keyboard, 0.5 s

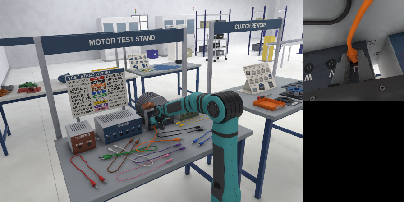R -21 686 1381, -34 75 57, -86 0 -52, 16. Base. Camera 735, -2 33 94, 100 5 0

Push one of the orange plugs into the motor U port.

> a3 w4 x5
